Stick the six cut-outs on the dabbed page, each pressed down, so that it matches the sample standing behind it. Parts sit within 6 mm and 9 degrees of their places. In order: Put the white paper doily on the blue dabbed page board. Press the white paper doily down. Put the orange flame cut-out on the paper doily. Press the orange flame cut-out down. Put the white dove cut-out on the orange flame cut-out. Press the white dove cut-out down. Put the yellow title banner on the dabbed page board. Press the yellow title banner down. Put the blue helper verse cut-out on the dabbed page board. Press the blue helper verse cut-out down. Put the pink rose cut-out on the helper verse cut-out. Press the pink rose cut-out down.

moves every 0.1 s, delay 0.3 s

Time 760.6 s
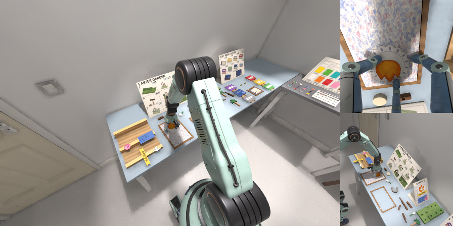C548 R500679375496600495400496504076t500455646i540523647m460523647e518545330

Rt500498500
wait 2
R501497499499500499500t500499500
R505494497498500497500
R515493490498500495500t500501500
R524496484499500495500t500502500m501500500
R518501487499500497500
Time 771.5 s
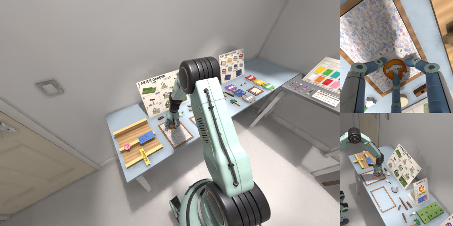C548 R503676373494599485412502547047t500467647i526515646m472516647e521545331

R500510501i501500500
Rm498501501
hold
Rm495503503
hold
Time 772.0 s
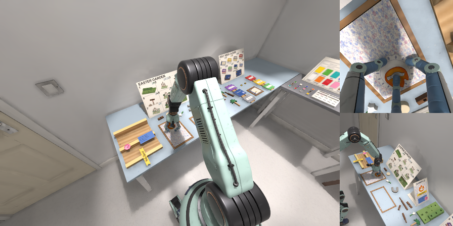C548 R503678372496599486412503547045t500468647i527516647m476514644e520545331

Rm494503504
Rm493504504
hold
R500501498m492504505
R499495496498499500500t500501500i499500500m494503503
R494488490497494501500t500504499i495497498m502499500
R487482482497487502500t500508498i490495497m510495496
R480483471496479502500t500509497i488494496m513493495
R475487463495474503500t500498501i502502502m499501501
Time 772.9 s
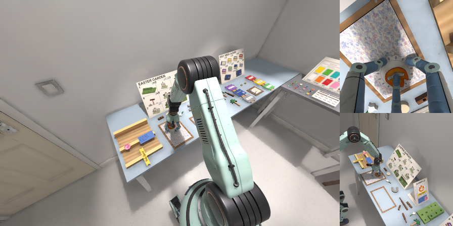C548 R503677370496599485412503547048t500468647i527515647m472516647e520544330

R472491460495471504500t500496502i506503503m495503503
R471494459495470504500
R471496459495471503500
R471497458495471503500m499500500
R471499458495471504500
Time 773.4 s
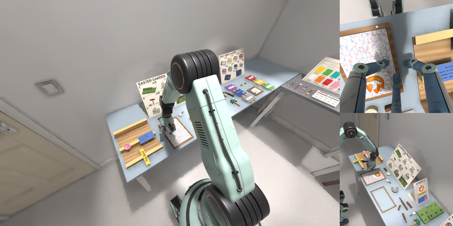C548 R491669352499597477400500503039t500472646i523514647m477514646e512537320

R471500458495470504500
R471501459495470504500
R472502460495471504500
R476503464495471504500
R480504470495472504500
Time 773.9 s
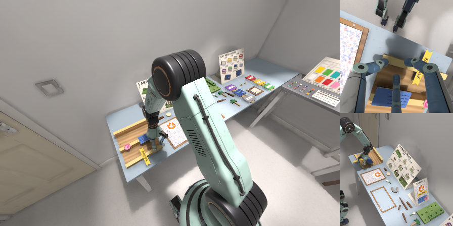C548 R477668331508595471411493454041t500471647i525514647m475514647e503535313

R485504478495477503500
R490504486497484502500
R495504494498491501500
hold
R500501500
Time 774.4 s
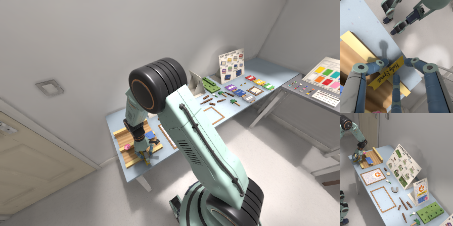C548 R465669314517594469446483418041t500471647i525514647m475514647e492537305

R500501500
hold
hold
hold
R501505501501501501500
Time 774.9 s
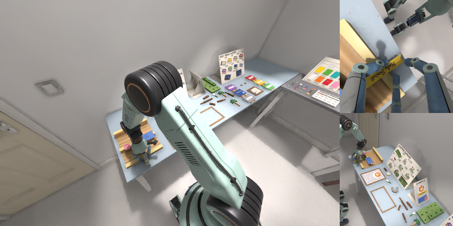C548 R464671312519593469453481414041t500471647i525514647m475514647e490539305

R502511501
R502512501
R500509501
R500505500
R500502500
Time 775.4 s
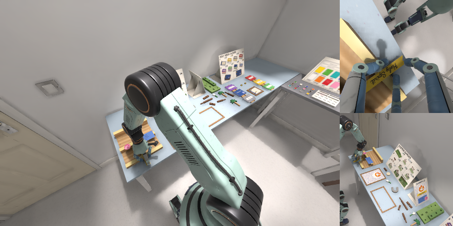C548 R464674312518594470452481414041t500471647i525514647m475514647e490540306

hold
Rt500505500i495497500m505497500
hold
Rt500505500i495497500
Rt500505500i495497500m505497500
Rt500501499i498499499m502499499
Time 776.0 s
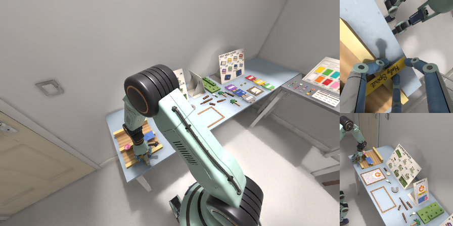C548 R464676312518594470452481414039t500473647i524514647m476514647e489541307

Rt500500499i498499499m502499499
hold
Rt500502500i498499499m503498499
hold
hold
hold
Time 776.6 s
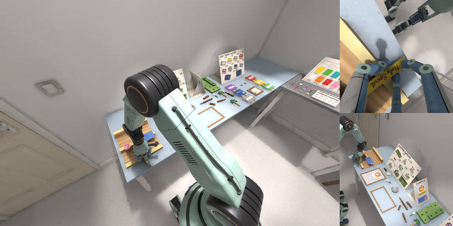C548 R464676312518594470452481414027t500478646i518510646m481512647e489541307

hold
R500498500
R500496500m501498499
R500492500
R500489500500501500500
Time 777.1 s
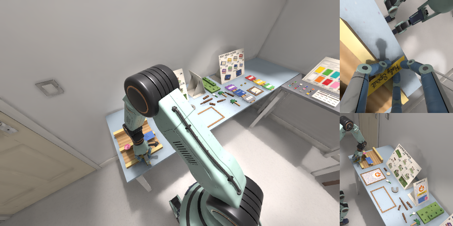C548 R464675312518594470452481414025t500479646i516509645m482511647e489541307

R503486503500504500500
R506485508500508500500
R511486514500513500500
R515487520500517500500
R519490524500519500500
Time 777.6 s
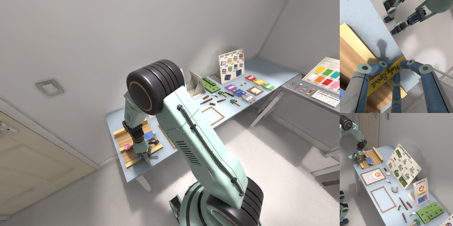C548 R466669314516594469447481417025t500478646i516509645m482511646e493537306

R520493526500519500500
R521495527500519500500
R521496527501518500500
R521498527501519499500
R521499527501519499500
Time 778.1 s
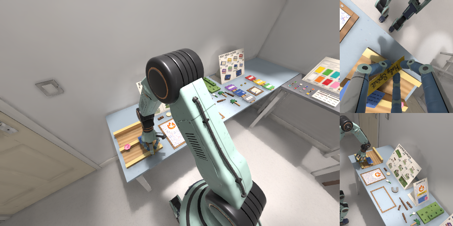C548 R475664326504594465422481440025t500478646i516509645m482511646e504533311

R521500527501519500500
R521501527501519500500
R521503527500518500500
R520504527500518500500
R520505527501519500500
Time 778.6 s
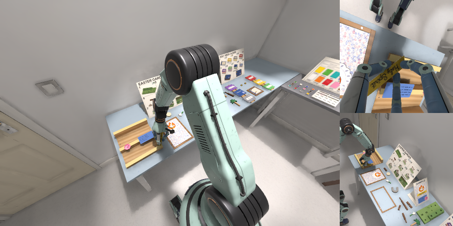C548 R485664340493594467407482468025t500478646i516509645m482511646e512533316

R520506525501519500500
R520508525501519500500
R519510524501519500500
R516512520500519500500
R513513517501519500500
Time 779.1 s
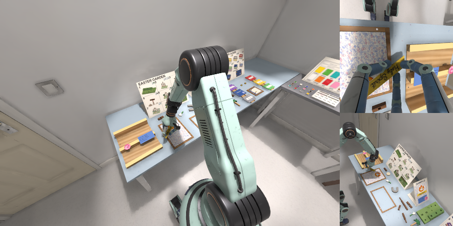C548 R495666354482594472402482502025t500478646i516509645m482511646e520536323

R510514513501518500500
R507513509501518500500
R504511504501515500500
R502508501500511500500
R501505500500506500500
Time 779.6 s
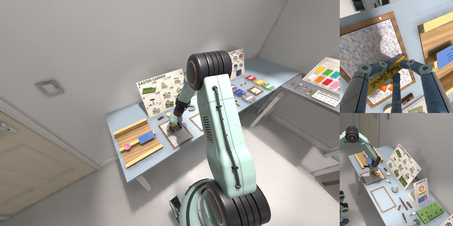C548 R502673364474594480408482535025t500478646i516509645m482511646e526540329

hold
R499501500
hold
hold
hold
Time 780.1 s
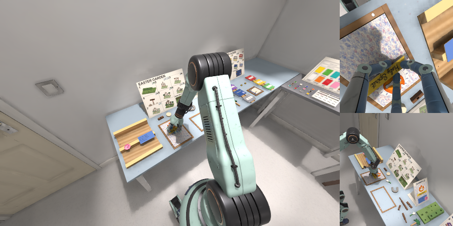C548 R503676365471594484414482548025t500478646i516509645m482511646e527542331

hold
R501503501500501500500
R501506502499502499500m500499500
Rt500501500
Rt500499500i501501500m499501500
Rt500496500i503502500m497502500
Rt500495500i505503500m496502500
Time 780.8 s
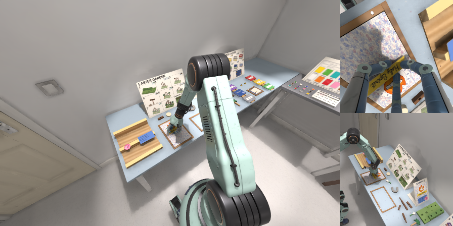C548 R503678365472595484415483549025t500479646i516509645m481511646e527543331

Ri505503500
Ri504502501
Rt500499500
Ri502501501m499500500
hold
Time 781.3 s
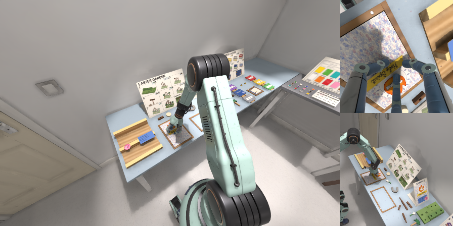C548 R503678365472595484415483549035t500474647i521512645m478513646e527543332

hold
R500496499498500495500
R503493498495500490500
R511494496494500488500
R518497493495500488500
R514502495497500492500
R505506498
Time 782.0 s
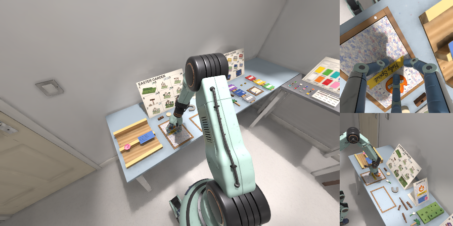C548 R506676364483596479413496550038t500473647i523513647m477513647e525543331

R500509500
R500509500
R500508499
hold
Rm495502504
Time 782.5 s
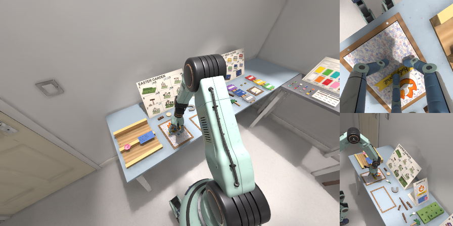C548 R509678363490597476413503550036t500473647i523513647m478512645e525544331

Rm494503504
Rm493503505
Rm492504505
R500504497m491504506
R500500497m490504506
R499494497t500494500i506503500m484508505
R492485496t500482500i516509500m472515502
